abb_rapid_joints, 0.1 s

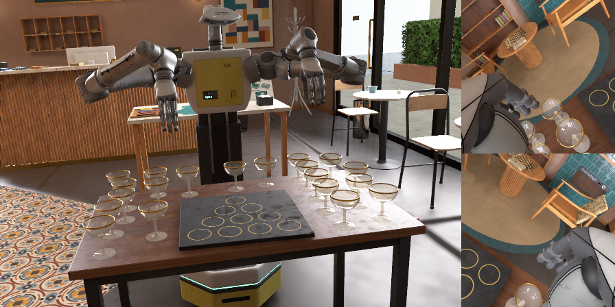R joints 64 61 -38 107 -119 90 -129, 625 -210 347, 0 0 -100, 100 0 0, 104, tips 9 -10 133, 25 112 135, 7 113 135, -11 113 131. L joints 50 71 -28 137 64 -96 67, 561 281 383, 0 0 -100, -100 0 0, 104, tips 9 10 133, 25 -112 135, 7 -113 135, -11 -113 131. Torso joints 703. Base. Camera 1973 -176 609, -96 11 -27, 13 99 -6
T_ROB_R: MoveAbsJ [64.2,61.4,-38.3,107.2,-119.1,89.6,-129.1], vmax, fine, tool0;
T_ROB_R: g_MoveTo 103.7;
T_ROB_R: Set_thumb [8.8,-9.9,133.1];
T_ROB_R: Set_index [24.9,112.2,134.9];
T_ROB_R: Set_middle [6.5,112.7,135.3];
T_ROB_R: Set_ring [-11.4,113.1,131.3];
T_ROB_L: MoveAbsJ [50.4,70.9,-28.0,137.0,64.2,-96.0,66.9], vmax, fine, tool0;
T_ROB_L: g_MoveTo 103.7;
T_ROB_L: Set_thumb [8.8,9.9,133.1];
T_ROB_L: Set_index [24.9,-112.5,134.8];
T_ROB_L: Set_middle [6.5,-112.6,135.3];
T_ROB_L: Set_ring [-11.4,-113.2,131.3];
Set_torso [702.7];
Set_base [0.0,0.0,0.0];

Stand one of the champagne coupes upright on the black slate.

T_ROB_R: MoveAbsJ [64.2,61.2,-38.5,107.7,-119.3,89.9,-128.5], vmax, fine, tool0;
Set_base [0.0,-0.2,0.0];
